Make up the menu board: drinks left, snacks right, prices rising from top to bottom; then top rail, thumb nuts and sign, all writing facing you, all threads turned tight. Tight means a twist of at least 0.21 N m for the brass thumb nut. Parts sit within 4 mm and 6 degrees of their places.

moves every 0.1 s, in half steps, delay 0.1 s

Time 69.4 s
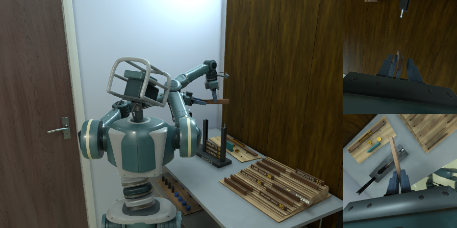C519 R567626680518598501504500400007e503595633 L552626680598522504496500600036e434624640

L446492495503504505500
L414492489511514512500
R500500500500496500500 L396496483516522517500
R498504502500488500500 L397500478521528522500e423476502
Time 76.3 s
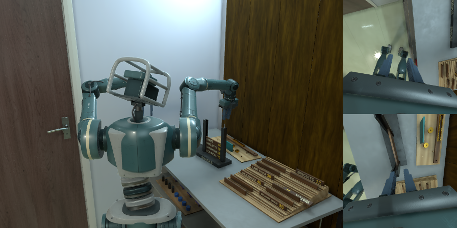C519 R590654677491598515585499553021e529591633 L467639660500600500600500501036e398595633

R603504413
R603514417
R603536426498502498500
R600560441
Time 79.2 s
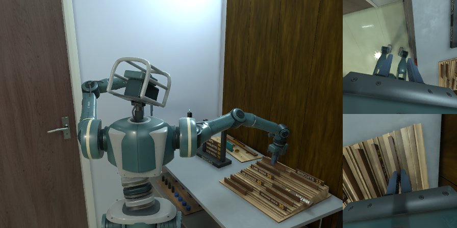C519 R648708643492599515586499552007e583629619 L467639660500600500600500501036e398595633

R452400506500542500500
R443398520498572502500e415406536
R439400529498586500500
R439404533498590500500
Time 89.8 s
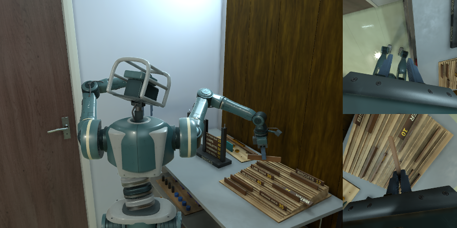C519 R619679607517598497483500401007e546608639 L467639660500600500600500501036e398595633

R445426601500418500500
R445424601500416502500
R446422603500416502500
R444426604500416500500
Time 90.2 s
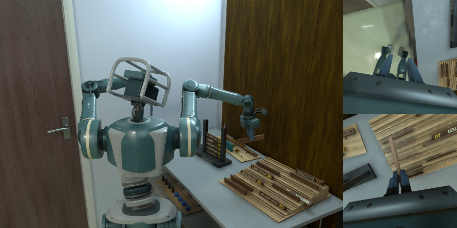C519 R607662629516598508546499411007e527597637 L467639660500600500600500501036e398595633

R439436602500418500500
R432454608500416502500
R427474613500416502500
R425492613500416500500
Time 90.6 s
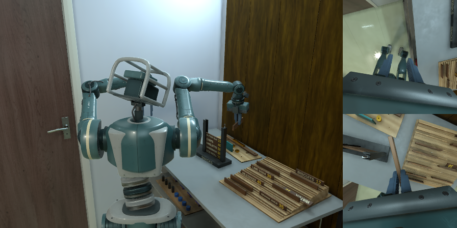C519 R593649653508599515590499457007e515590632 L467639660500600500600500501036e398595633

R423502614502418500500e487498497
R421506614502418502500
R421506612500420502500
R430516598500428502500
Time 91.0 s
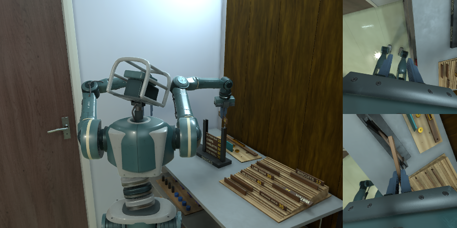C519 R574649682497599516596499527007e512591632 L467639660500600500600500501036e398595633

R443530581502440502500
R467542550502464500500
R489548517500488500500
R498532502
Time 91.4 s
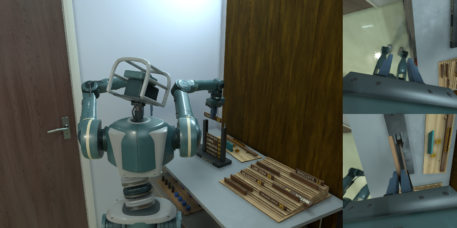C519 R566657694492599514584499554007e514597636 L467639660500600500600500501036e398595633

hold
hold
hold
R517502505493500495500
R530504508486500491500
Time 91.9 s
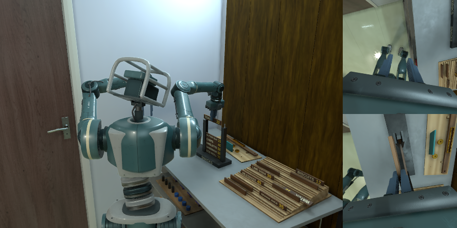C519 R566659694492599514584499554007e515598637 L467639660500600500600500501036e398595633

R522514508491502494500
R505520505
R497514505502500500500
R495508505504500501500
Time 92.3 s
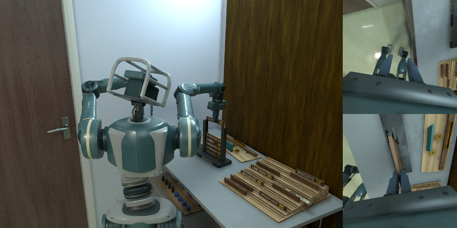C519 R570661695496600508585499553007e517601639 L467639660500600500600500501036e398595633

R497510505509500506500
R500518500512500508500
R500538498507500505500
R502558500
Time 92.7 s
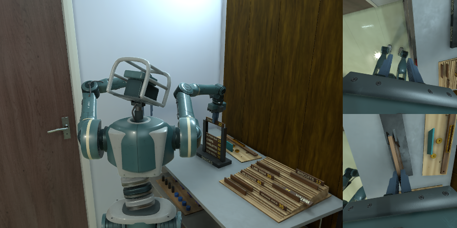C519 R569664696492599514584499554007e517601639 L467639659500600500600500501036e398595633

R502572500500500500500
R502574498
R502556498
R500534500
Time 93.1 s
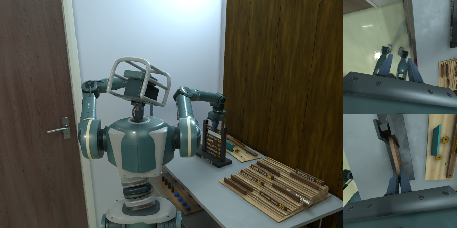C519 R569679695492599515584499554007e517606641 L467639660500600500600500501036e398595633

R500514500
hold
hold
hold
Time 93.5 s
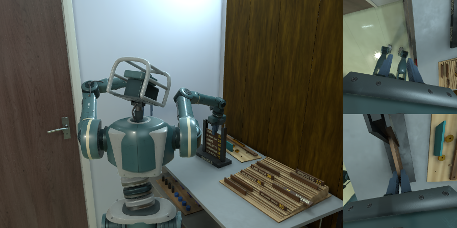C519 R569683695492599515584499554007e518608642 L467639660500600500600500501036e398595633

R500498500500500500514
hold
hold
hold
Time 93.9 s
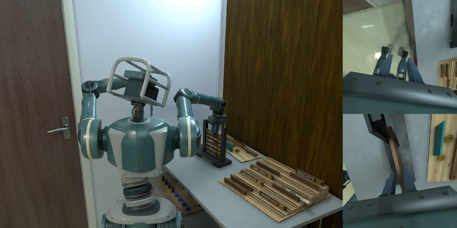C519 R570683695492599515584499554021e518608642 L467639660500600500600500501036e398595633

R500486500
R500460500
R500426500
R500394500
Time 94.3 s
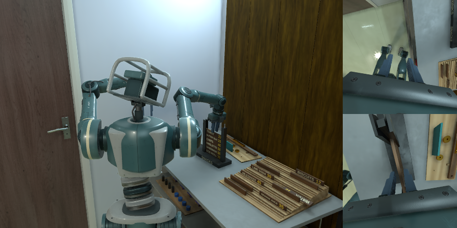C519 R570677695492599515584499554021e517607641 L467639660500600500600500501036e398595633

R509388482e503444473
R524408446
R537438413
R547474392
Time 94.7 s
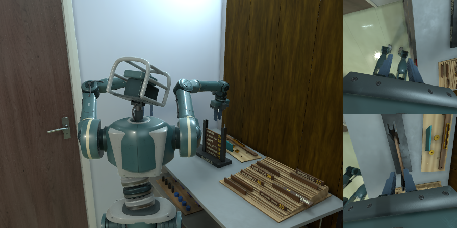C519 R574654684492598515584499554021e517592634 L467639660500600500600500501036e398595633

R553496381
R556500374498502500500
R554508375
R552524375
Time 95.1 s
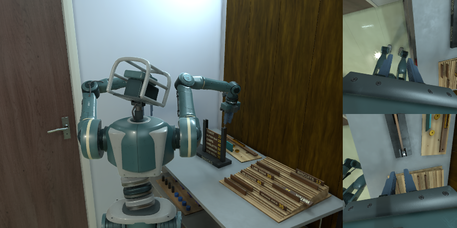C519 R584654660491598515585499553021e518586629 L467639660500600500600500501036e398595633

R542548387e539480482
R529578402
R521600414500502498500
R516612421
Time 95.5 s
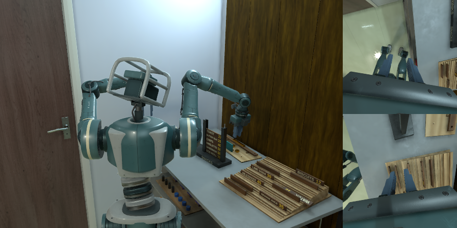C519 R592667636491598515585500553021e527582625 L467639660500600500600500501036e398595633

R513614426
R510614429498500500500
R511614432
R510612439
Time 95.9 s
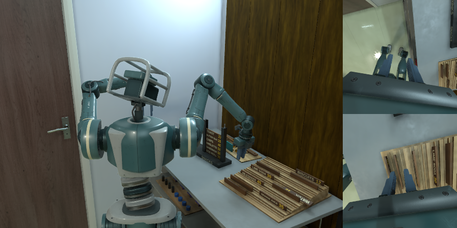C519 R595693620491598515585500553021e543586626 L467639660500600500600500501036e398595633

R506594458
R501574477500502500500
R501544494
R502516500
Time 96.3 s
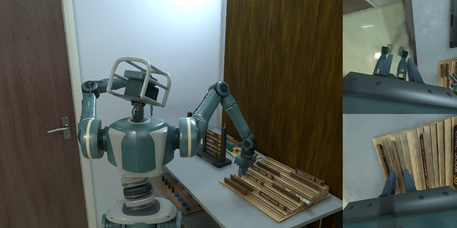C519 R596712612491598515585500552021e562595624 L467639660500600500600500501036e398595633

hold
R500500500
hold
R500510500
R498528500
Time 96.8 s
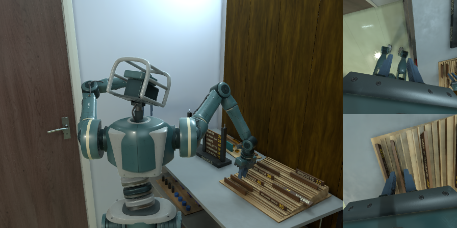C519 R596713613491598515585500552021e563597624 L467639660500600500600500501036e398595633

R498540500
R500540500
R500528500500500500479
hold
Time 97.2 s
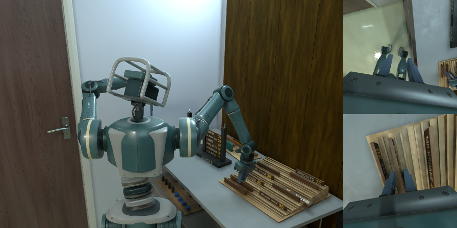C519 R596720613491598515585500552021e568601623 L467639660500600500600500501036e398595633

hold
hold
hold
hold
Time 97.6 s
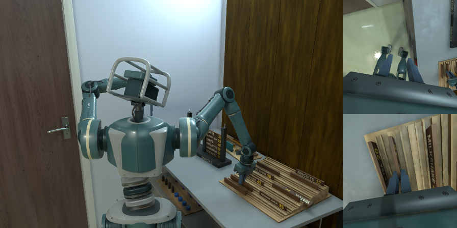C519 R595722613491598515585500552007e569602623 L467639660500600500600500501036e398595633

R500488500
R500464500
R498436502500502500500
R499412506500506500500
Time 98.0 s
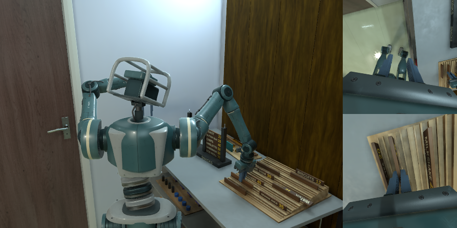C519 R595716613491598515586500552007e566600623 L467639660500600500600500501036e398595633

R498398521500528500500
R496390542500560500500
R495388556500582500500
R495390562500590500500
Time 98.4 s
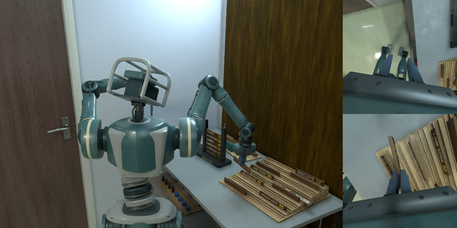C519 R595693619497598517597499523007e549588626 L467639660500600500600500501036e398595633

R495392564500594500500
R495392564500594500500
R495394562500592502500
R494396560500590502500
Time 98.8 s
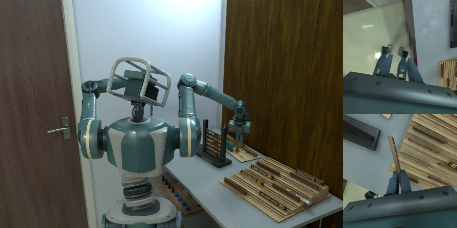C519 R594669632509598515589499454007e522587630 L467639660500600500600500501036e398595633

R491408565500592500500
R485428575500592500500
R477452588500592500500
R469480598502590500500
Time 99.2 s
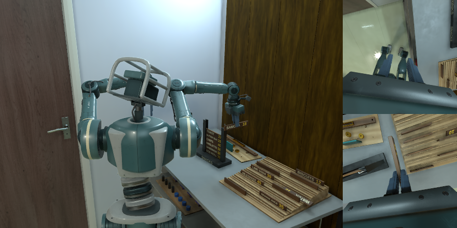C519 R591649648517598506538499407007e508595634 L467639660500600500600500501036e398595633

R464500603502588500500
R459506610502588500500
R461506608502586502500
R462506602502584502500
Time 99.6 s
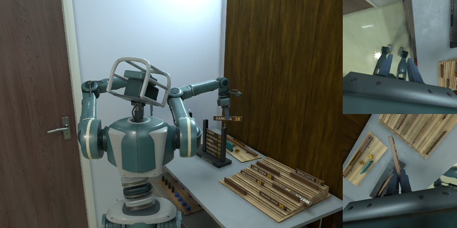C519 R582649674517598493465500406007e508609641 L467639660500600500600500501036e398595633

R465506597502580500500
R468514590502574500500
R470526584502566502500
R480538553502544502500
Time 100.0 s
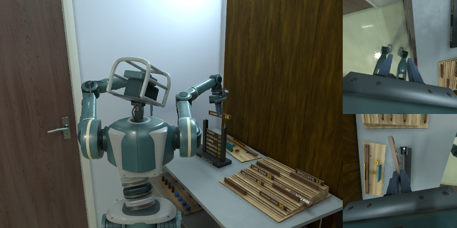C519 R574652694512598485421501439007e523615644 L467639660500600500600500501036e398595633

R494546520502518502500
R499534504
R502512502502502500500
hold
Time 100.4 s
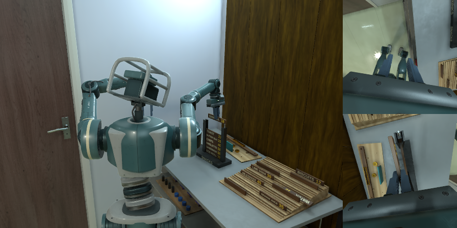C519 R573659697511598485416501446007e524618645 L467639660500600500600500501036e398595633

hold
R491500496505498503500
R482500493509498506500
R480500492509500506500
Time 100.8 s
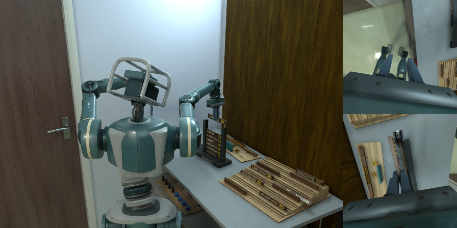C519 R572659697509599488416501446007e522618645 L467639660500600500600500501036e398595633

R484502491507500507500
R491512496505500503500
R498518498
R503516495
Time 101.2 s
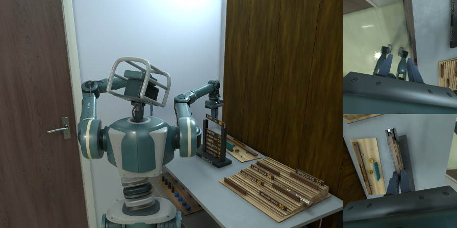C519 R569661695506600493416501446007e516617645 L467639660500600500600500501036e398595633

R505508495496500499500
R504510497491500494500
R500518500488500492500
R500530500493500495500
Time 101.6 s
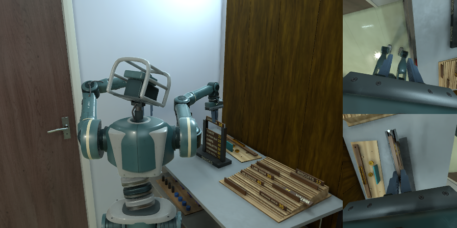C519 R570663695509599488416501446007e516620645 L467639660500600500600500501036e398595633

R500540502498500498500
R498544502
R498542502
R500534500
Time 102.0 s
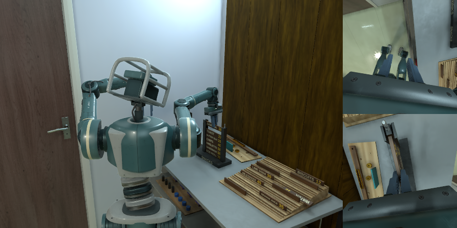C519 R570672695510598486416501446007e515624646 L467639660500600500600500501036e398595633

R500520500
R500510500
hold
hold
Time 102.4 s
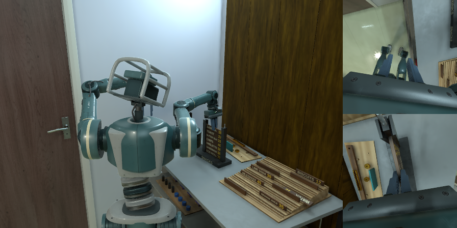C519 R570676695510598486416501446007e515627646 L467639660500600500600500501036e398595633

hold
R500498500500500500514
hold
hold
R500500500
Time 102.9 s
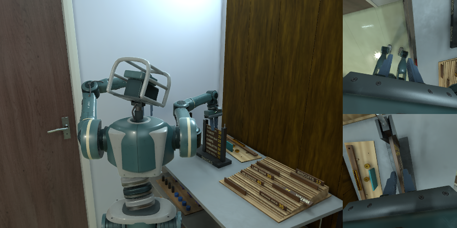C519 R570676695510598486416501446021e515627646 L467639660500600500600500501036e398595633

R500486500
R500460500
R504426497e511456494
R511396492
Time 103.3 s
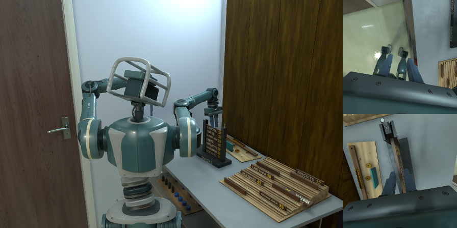C519 R570670695510598486416501446021e515625646 L467639660500600500600500501036e398595633

R537404470
R573448440
R600482420
R607496413
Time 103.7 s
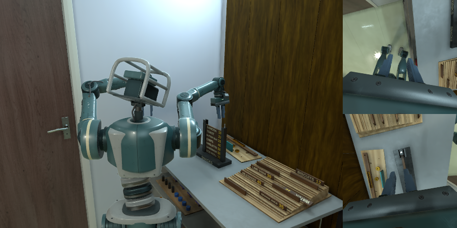C519 R581654686510599486416501446021e519615644 L467639660500600500600500501036e398595633

R608498410500502498500
R607500413
R605504415
R605514415500500498500
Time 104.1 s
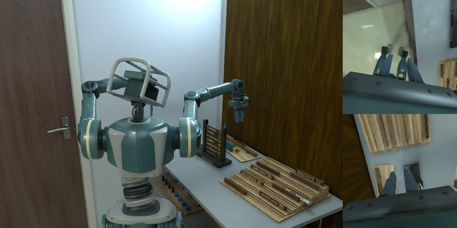C519 R604654666510598486415501447021e529613643 L467639660500600500600500501036e398595633

R605528415501502496500
R600542420504502491500e559508490
R598552421506500489500
R596558423506500489500
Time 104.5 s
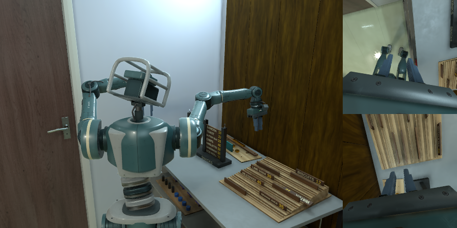C519 R627661647514598488415505447021e544614641 L467638660500600500600500501036e398595633

R596560423506502489500
R597560425506502491500
R597560425506500491500
R597560425506500489500
